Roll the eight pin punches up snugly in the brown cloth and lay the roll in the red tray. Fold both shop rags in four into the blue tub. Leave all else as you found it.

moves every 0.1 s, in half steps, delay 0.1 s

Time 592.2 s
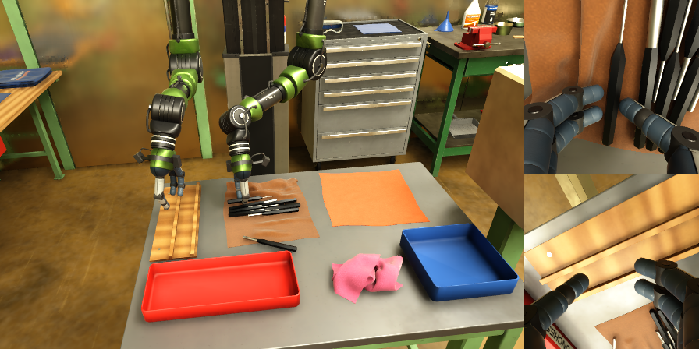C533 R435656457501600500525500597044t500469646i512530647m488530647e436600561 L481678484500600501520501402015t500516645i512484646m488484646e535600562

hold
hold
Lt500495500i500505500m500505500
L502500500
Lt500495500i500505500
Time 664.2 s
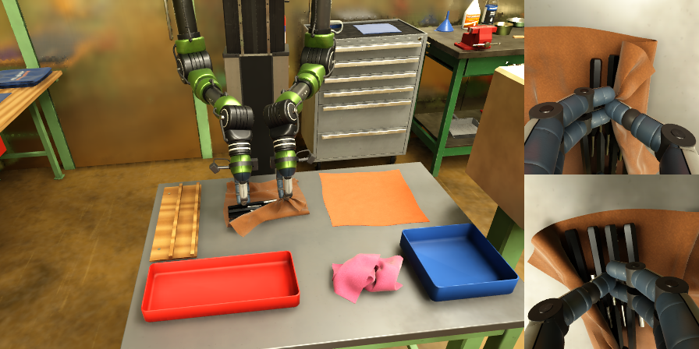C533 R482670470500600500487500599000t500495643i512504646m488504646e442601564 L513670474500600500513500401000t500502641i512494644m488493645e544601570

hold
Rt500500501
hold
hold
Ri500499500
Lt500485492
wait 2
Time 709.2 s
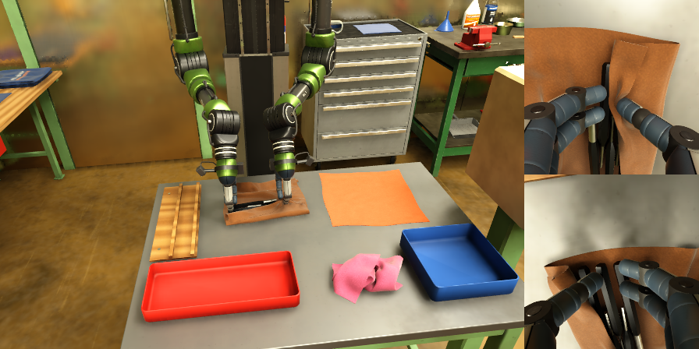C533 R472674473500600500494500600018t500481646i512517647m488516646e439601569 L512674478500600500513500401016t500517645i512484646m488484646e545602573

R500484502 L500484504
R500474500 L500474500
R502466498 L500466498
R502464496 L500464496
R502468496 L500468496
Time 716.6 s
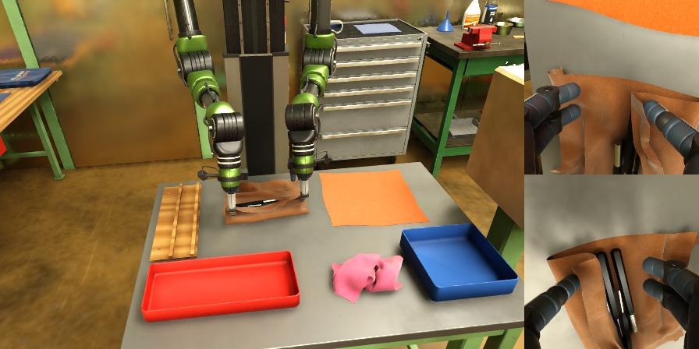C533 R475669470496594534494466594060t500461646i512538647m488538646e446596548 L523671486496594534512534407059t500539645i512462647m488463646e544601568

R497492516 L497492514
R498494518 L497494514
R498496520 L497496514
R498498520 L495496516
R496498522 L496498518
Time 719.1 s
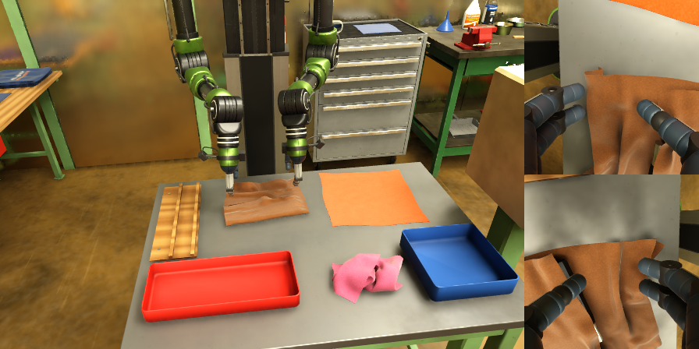C533 R473666488497597526499474597049t500467645i512533646m488534646e439601569 L520668501497597526513526404045t500530644i512469646m488469646e550601584

R502498548480514500500t500501500i500499500m500498500 L486498529480500498500t500494500i500505500m500505500
R502506550478518500500 L485504531478500498500t500498500i500502500m500501500
R505510552478518500500m500499500 L483510534476500498500t500490498i500508499m500508499
R505516552478518500500t500505500i500496500m500497500 L483514534476500498500t500501501i500500501m500500501
R504518550478518500500t500502500i500497500 L485516531478500496500t500493498i500505499m500505499
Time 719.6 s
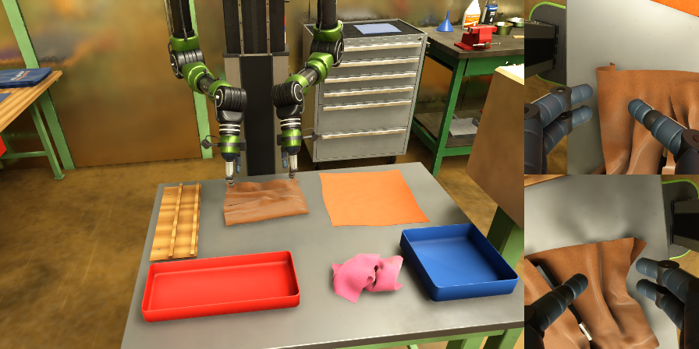C533 R473665497499599512508488599046t500468645i512531646m488531646e433601582 L517667506498599512513512402032t500524644i512475646m488475646e556599593

R503520540478520500500t500507499i500494499m500494499 L488516525478500498500t500501502i500501501m500501501
R503520530480518500500t500500501i500499500m500498500 L492516519478500498500t500495499i500505499m500504499
R504520520486514499500 L495518512482500500500t500487495i500511497m500511497
R501520512t500498501i500501501 L497518506488500499500t500502501i500500501m500500501
R503520506496502500500 L498520504
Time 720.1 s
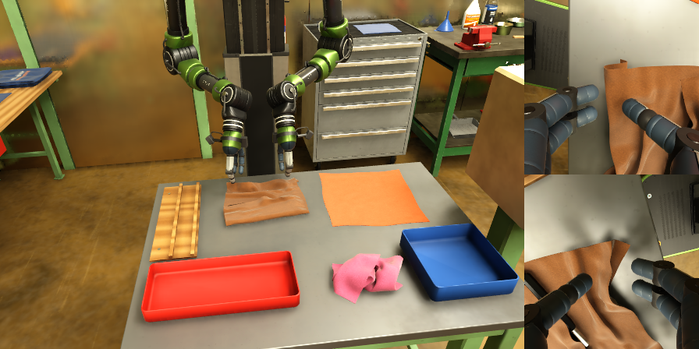C533 R474669504499600498521502598038t500472646i512527646m488527646e426600589 L515671510500600497513497401018t500516643i512481645m488481645e563597597

R500520504i500499500 L498518502496500498500i500495502m500495502
R500516502i500499500 L498514502496502498500
R500512502 L500512502496500500500
L500508502496500500500
hold
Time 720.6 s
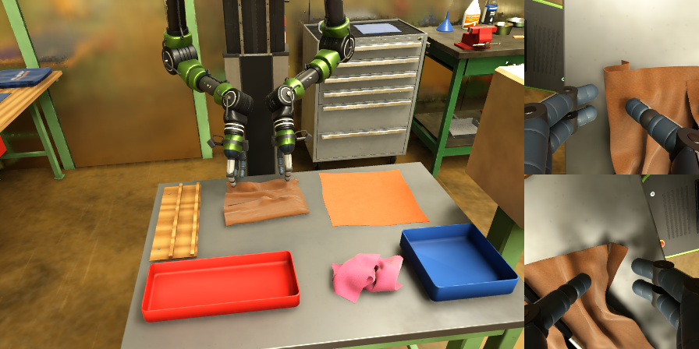C533 R474673505499600497522504598039t500471646i512527647m488527646e425600589 L515674511501600493513493401026t500522646i512479647m488479647e564597597

hold
hold
hold
R498504500 L500502502
R498508502498500500500 L500504502
R500512502 L500506502
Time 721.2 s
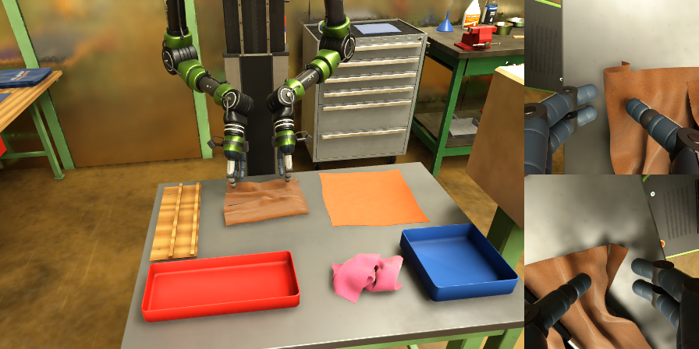C533 R474674505499600497521504598039t500471646i512527647m488527646e425600589 L515675511501600492513492401027t500522646i512479647m488479647e565597597

R500512502t500501500 L500506500
R500512502498502500500 L500508500498500500500
R500512502496502500500 L500508500
R500512502 L500508502
R500512502t500502500i500498500m500498500 L500508502
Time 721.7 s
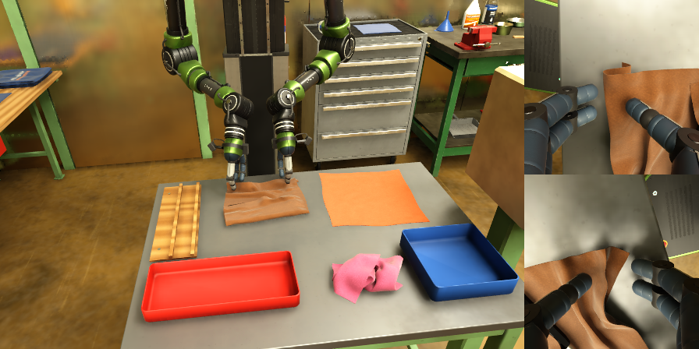C533 R474676505499600495522505597038t500472646i512527647m488527646e425600589 L515676510501600491513491401027t500522646i512479647m488479647e564597597

R500508502498500500500t500505499i500497500m500497500
R500504500t500503500i500497500
Rt500506498i500496499m500497499
R498500498t500511497i500491498m500492498
R498500496498500500500t500518493i500486496m500486496
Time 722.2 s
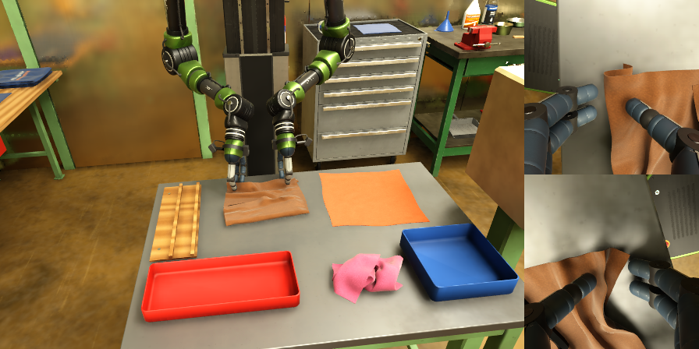C533 R474677505499600494522506597028t500478645i512523646m488524646e425600589 L515677511501600491513491401027t500522646i512479647m488479647e564597596

Rt500516494i500487496m500487497 Lt500499500i500501500m500501500
R500500496t500515494i500486496m500486496 L500500500t500496499i500503499m500503499
Rt500507499i500493499m500493499 L500500498t500491497i500507498m500507498
R500500498498500500500t500500502i500498501m500498501 L500500496498500498500t500485494i500512496m500512496
R500498498t500498503i500500501m500501501 Lt500486494i500511496m500511496
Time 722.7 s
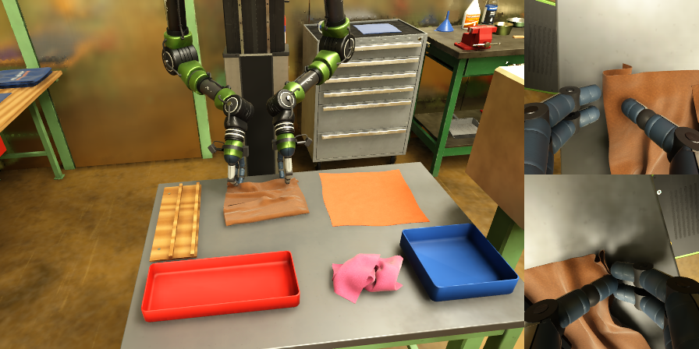C533 R474678504498600493522507597000t500497639i512508643m488508643e426600589 L515677510501600491513491401016t500516644i512483645m488483645e564597596

R500498498t500495503i500502501m500502501 L500498498t500503502i500498501m500498501
R500498498498500500500t500492504i500504502m500504502 L500498498498500500500t500501502i500500501m500500501
R500500496t500490504i500506503m500506503 L500498496t500493498i500506499m500506499
Rt500498503i500501502m500501502 L502500496t500483492i500514495m500514495
R498500498i500498501m500498501 L502498496506500499500t500483491i500514494m500514494
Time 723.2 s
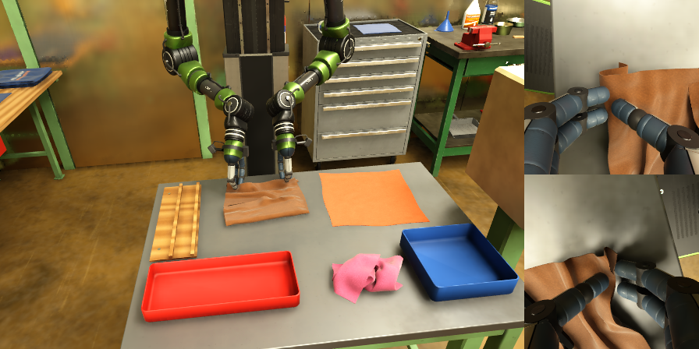C533 R474678503498600492522508597008t500487644i512512646m488513646e426600588 L515677509501599490513490401000t500505641i512492643m488492643e564597596

R498498498504500500500t500504501i500496501 L501498494512500501500t500488494i500511496m500511496
R498496498506500499500t500505500i500496500m500496500 L499496492520500502500i500510496m500510496
R500496498510500497500t500505500i500495500m500496500 L499494492526500504500t500490495i500511496m500511496
R500496498512500497500t500505500i500495500m500496501 L499494492531500505500t500489494
R500498498516502497500t500505500i500495500m500496500 L501494494533500505500i500511495m500511495
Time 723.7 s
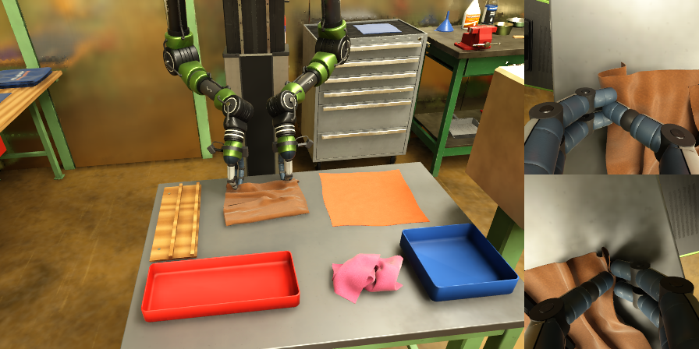C533 R474677502499600495522505597000t500494646i512507647m488508646e427600588 L515677508500600501513501401000t500500639i512496643m488496643e560598595

R498496498518504496500t500505500i500494500m500495500 L501496492533500505500t500488494i500511495m500511495
R498496498518504496500i500493499m500494499 L501496494532500503500
R500498498514504497500t500502499m500494500 L499496494524500504500i500512495m500512495
Rt500510495i500492496m500494497 Lt500487493i500512494m500512494
Rt500520489i500485492m500487493 Lt500506506i500499503m500499503
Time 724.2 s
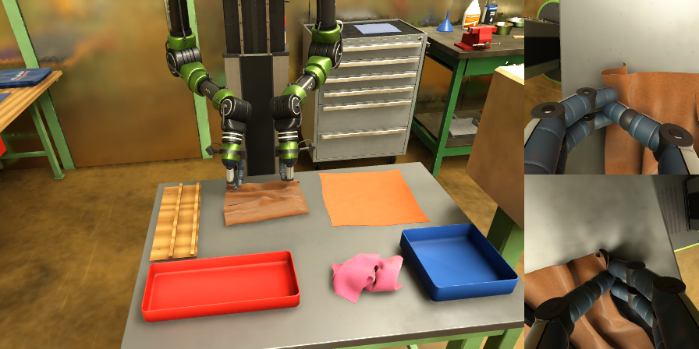C533 R474677502501600506525494597000t500493647i512505648m488505648e430601585 L515676507497598521513521403000t500500640i512497643m488497643e553600588

R500498502t500528483i500478488m500480489 L500498502502500500500
Rt500529481i500476487m500479488 Lt500503504i500501502m500501502
Lt500499502i500504501m500504501
Rt500528482 Lt500499500i500502499m500502499
Lt500489494i500510495m500510495
Lt500479487i500518490m500518490
